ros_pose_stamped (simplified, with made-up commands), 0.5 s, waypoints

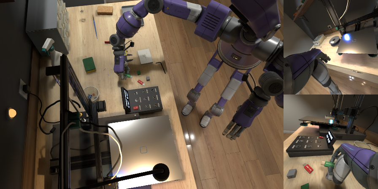R 447 -466 51, -8 40 -91, 96 29 5, 6, tips 18 32 106, 18 61 108, 7 44 66, -10 42 59. L 494 126 334, 0 0 -100, -100 0 0, 96, tips 15 12 123, 21 -106 124, 4 -106 125, -13 -107 122. Camera 953 -18 1179, -37 -24 -90, -59 81 2
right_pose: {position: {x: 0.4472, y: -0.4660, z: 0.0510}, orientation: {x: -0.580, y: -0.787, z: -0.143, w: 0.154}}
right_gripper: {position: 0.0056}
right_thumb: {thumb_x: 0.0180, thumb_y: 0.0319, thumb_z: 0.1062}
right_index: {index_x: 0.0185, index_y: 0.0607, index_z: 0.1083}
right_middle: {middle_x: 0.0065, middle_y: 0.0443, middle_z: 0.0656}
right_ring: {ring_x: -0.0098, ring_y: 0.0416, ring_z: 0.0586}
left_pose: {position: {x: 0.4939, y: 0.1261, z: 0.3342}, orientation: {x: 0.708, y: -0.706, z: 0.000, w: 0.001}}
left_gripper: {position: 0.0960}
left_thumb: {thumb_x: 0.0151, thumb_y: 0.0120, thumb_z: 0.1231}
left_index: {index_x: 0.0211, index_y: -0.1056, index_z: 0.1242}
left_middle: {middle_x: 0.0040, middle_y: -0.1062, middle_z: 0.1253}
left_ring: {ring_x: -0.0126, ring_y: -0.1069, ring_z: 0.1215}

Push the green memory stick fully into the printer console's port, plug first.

right_pose: {position: {x: 0.4771, y: -0.4157, z: 0.1072}, orientation: {x: -0.500, y: -0.859, z: -0.051, w: -0.097}}
right_gripper: {position: 0.0000}
right_thumb: {thumb_x: 0.0181, thumb_y: 0.0358, thumb_z: 0.1044}
right_index: {index_x: 0.0194, index_y: 0.0535, index_z: 0.1051}
right_middle: {middle_x: 0.0065, middle_y: 0.0447, middle_z: 0.0640}
right_ring: {ring_x: -0.0098, ring_y: 0.0422, ring_z: 0.0571}
left_pose: {position: {x: 0.4940, y: 0.1260, z: 0.3340}, orientation: {x: 0.708, y: -0.707, z: 0.000, w: 0.000}}
